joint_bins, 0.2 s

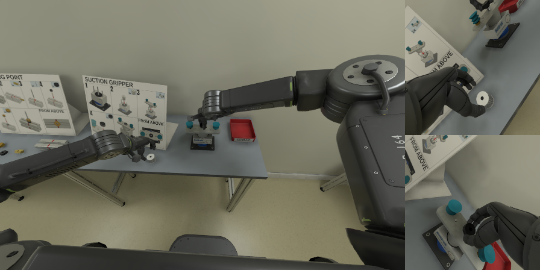R joints 107 16 -118 96 -116 51 -102, 559 24 133, 0 0 -100, 96 29 0, 22, tips 12 23 104, 20 57 105, 6 57 105, -8 34 51, -17 33 47. L joints 44 75 -62 128 46 -54 44, 447 255 62, 0 0 -100, -96 29 0, 45, tips 13 -10 105, 20 -68 105, 5 -68 106, -8 -34 56, -18 -33 50. Torso joints 707. Base. Head 3 49. Camera 132 6 554, 66 3 -75, 5 -100 0

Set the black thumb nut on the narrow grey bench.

140 133 134 135 141 136 123 20 128 128 128 128 128 128 128 128 128 128 128 127 128 128 127 128 128 128 128 128 128 128 144 128 128 128 128 128 128 128 128 128 128 128 128 128 128 128 128 128 128 128 128 128
